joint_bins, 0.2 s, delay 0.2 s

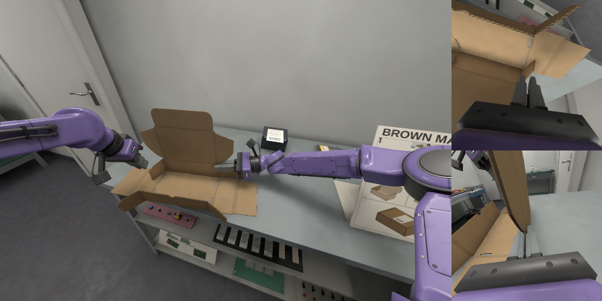R joints 125 37 39 100 -143 43 -140, 556 -22 62, 21 96 -20, 98 -20 5, 6. L joints 168 36 21 110 -30 -57 37, 530 232 122, 43 -16 -89, 20 98 -8, 8. Torso joints 574. Base. Camera 134 -8 455, 80 -8 -60, -10 -100 0

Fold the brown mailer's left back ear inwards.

124 128 129 124 127 138 130 0 88 129 136 74 173 84 114 0 128 128 128 128
